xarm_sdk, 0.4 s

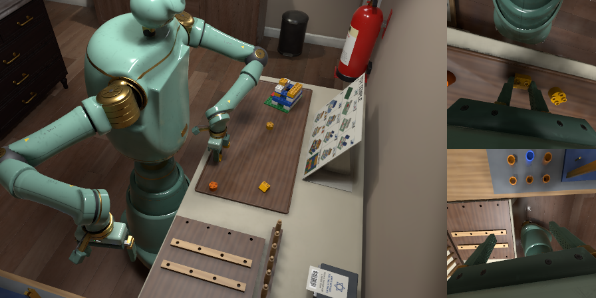R 158 -563 225, 0 0 -100, -99 -17 0, 110. L 272 35 28, 1 1 -100, -1 100 1, 31. Base. Camera 546 -927 1091, -18 68 -72, 96 28 2
right.set_servo_cartesian([157.6, -562.5, 225.2, -179.8, -0.1, -80.1])
right.set_gripper_position(850)
left.set_servo_cartesian([272.5, 35.4, 27.7, 179.5, 0.7, -179.5])
left.set_gripper_position(236)
base.move(0.0, 0.0, 0.0)

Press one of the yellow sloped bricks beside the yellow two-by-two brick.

right.set_servo_cartesian([157.7, -562.4, 225.2, -179.8, -0.1, -80.1])
left.set_servo_cartesian([272.7, 36.0, 38.3, 179.5, 0.7, -179.3])
left.set_gripper_position(0)
